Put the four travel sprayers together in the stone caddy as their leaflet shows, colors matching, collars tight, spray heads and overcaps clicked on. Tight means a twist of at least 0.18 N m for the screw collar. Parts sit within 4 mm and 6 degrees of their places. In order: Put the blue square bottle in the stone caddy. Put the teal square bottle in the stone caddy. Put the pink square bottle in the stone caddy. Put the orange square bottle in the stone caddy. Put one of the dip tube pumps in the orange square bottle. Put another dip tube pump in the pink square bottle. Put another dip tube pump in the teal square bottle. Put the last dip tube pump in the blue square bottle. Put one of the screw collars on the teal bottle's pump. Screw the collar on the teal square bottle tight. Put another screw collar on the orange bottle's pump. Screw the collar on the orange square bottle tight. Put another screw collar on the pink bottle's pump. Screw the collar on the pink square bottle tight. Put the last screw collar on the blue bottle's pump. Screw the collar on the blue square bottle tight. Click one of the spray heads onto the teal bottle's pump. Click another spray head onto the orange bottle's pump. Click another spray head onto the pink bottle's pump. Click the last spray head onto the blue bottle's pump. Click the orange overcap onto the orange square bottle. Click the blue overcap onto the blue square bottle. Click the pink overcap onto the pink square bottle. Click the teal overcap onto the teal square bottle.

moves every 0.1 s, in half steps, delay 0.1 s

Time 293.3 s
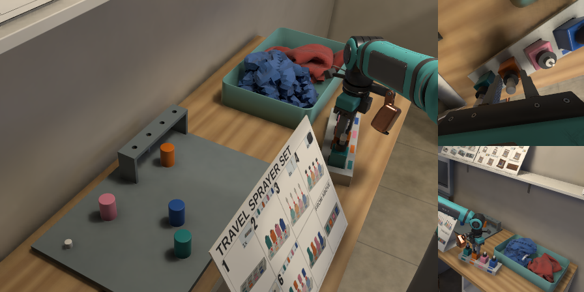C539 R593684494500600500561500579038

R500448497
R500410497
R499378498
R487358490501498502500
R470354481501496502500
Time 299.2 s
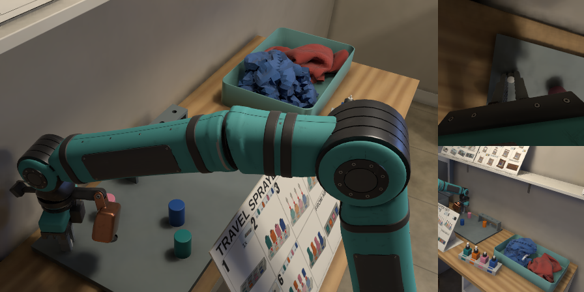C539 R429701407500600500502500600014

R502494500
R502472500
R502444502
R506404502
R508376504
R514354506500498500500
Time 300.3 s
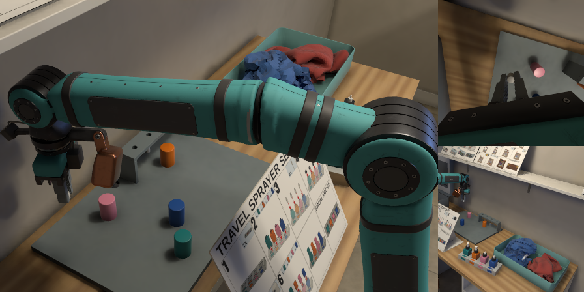C539 R433663410500600500501500600014

R611422567
R627456575
R634482580
R638494582
R638498584500498500500
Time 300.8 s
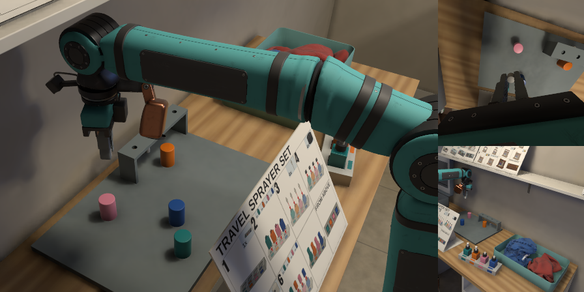C539 R455647423500600500500500600014

R638498584
R640498585
R639498583
R639500584502498498500
R639500582
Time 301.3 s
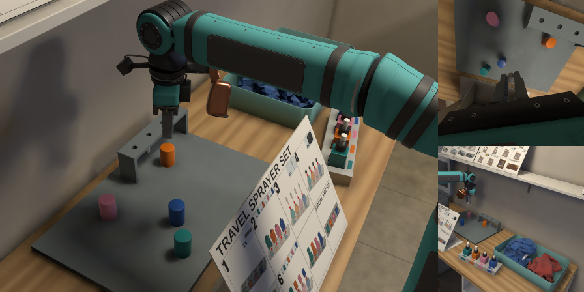C539 R484647441499600499499501600014

R639500582
R640500583
R640500583
R638500583502498498500
R638500583
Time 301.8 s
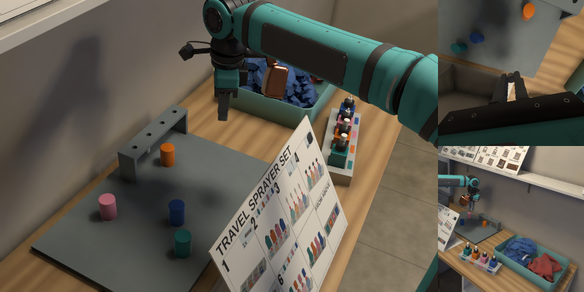C539 R512647458499600499498501600014

R638500584
R639500584
R639498583
R639498583500498498500
R639500583
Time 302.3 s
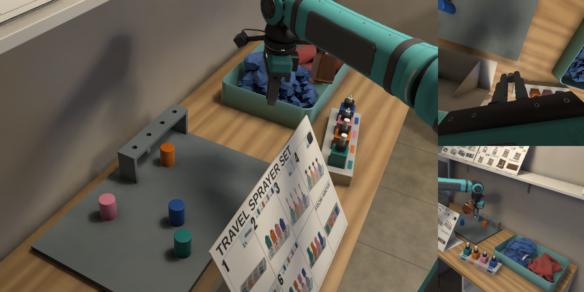C539 R541648475499600500497500600014

R639502585
R639506584
R636514584502498498500
R635526582
R629548578
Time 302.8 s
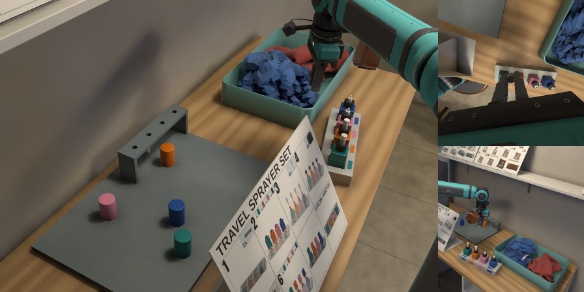C539 R569648493499600499496501600014

R620566572
R605580562
R585584551
R564572537
R547554526
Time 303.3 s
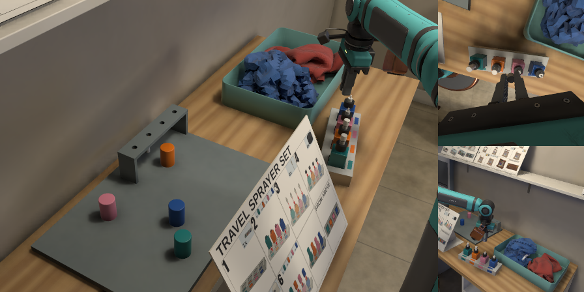C539 R593661507499600499495501600014

R527532513
hold
R504502500
hold
hold
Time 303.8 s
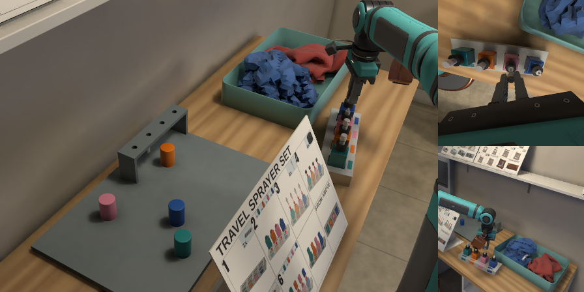C539 R599669511500600500495500600014

R500498498
hold
R498498496
hold
R498498496
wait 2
R500508496
R500518496
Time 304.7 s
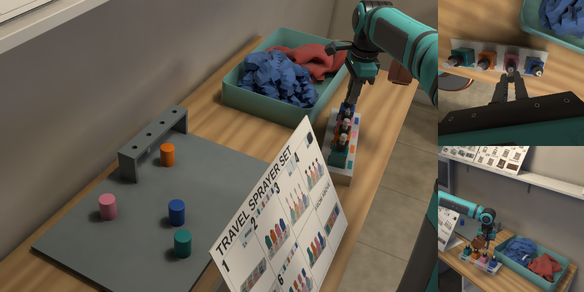C539 R598669511500600500495500600014

R500524496
R500522498
R500516498
R500512498
R500508498
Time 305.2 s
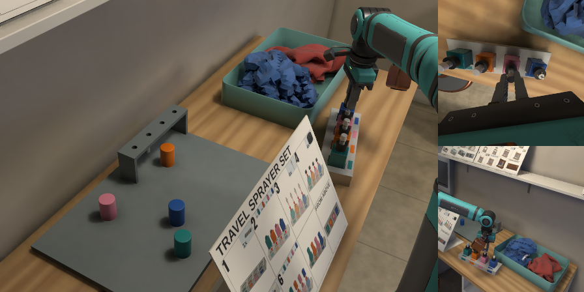C539 R598674511500600500495500600014

R500506496
R500506496
R500506498
R500506498
hold
hold
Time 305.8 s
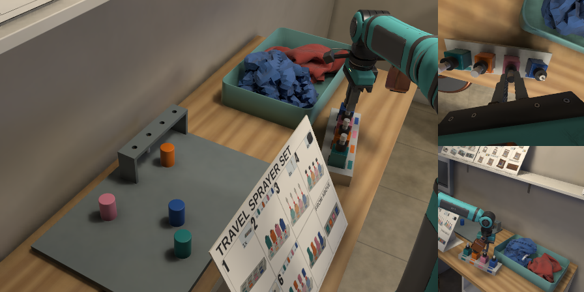C539 R598675511500600500495500600014

R500512496
R500518496
R500524496
R500526498
R500524498
R500526498
